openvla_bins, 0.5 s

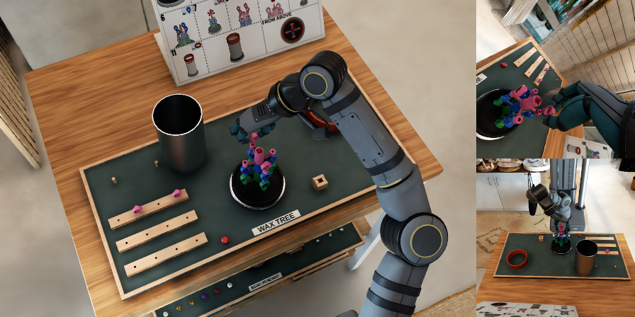R 29 -46 921, -3 29 96, -98 19 -9, 17, tips 13 24 105, 20 54 105, 5 54 105. Base. Camera 968, -1 -47 -88

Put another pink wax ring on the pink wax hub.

126 131 132 141 141 117 48 128 128 128 128 128 128 128 128 128 128 128 128
